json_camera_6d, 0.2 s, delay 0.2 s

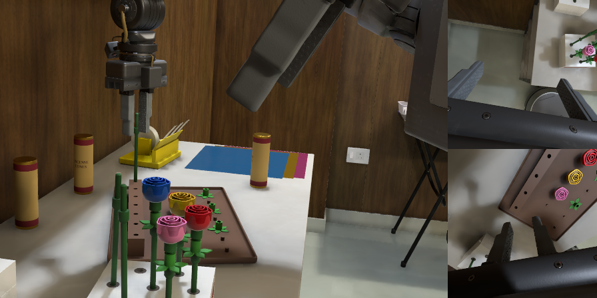R -159 -40 1042, -5 97 24, 58 -16 80, 30. L 32 -49 384, -53 78 33, 27 -22 94, 110. Base. Camera 451, 6 -97 -24
{"right": {"position": [-0.159, -0.040, 1.042], "rotation": [-0.814, -0.181, 0.552, 0.578, -0.163, 0.799], "gripper": 0.030}, "left": {"position": [0.032, -0.049, 0.384], "rotation": [-0.805, -0.585, 0.092, 0.265, -0.216, 0.940], "gripper": 0.110}, "base": [0.000, 0.000, 0.000]}

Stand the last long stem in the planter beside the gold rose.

{"right": {"position": [-0.168, -0.044, 1.151], "rotation": [-0.814, -0.184, 0.552, 0.579, -0.166, 0.798], "gripper": 0.030}, "left": {"position": [0.032, -0.049, 0.384], "rotation": [-0.806, -0.585, 0.092, 0.265, -0.216, 0.940], "gripper": 0.110}, "base": [0.000, 0.000, 0.000]}
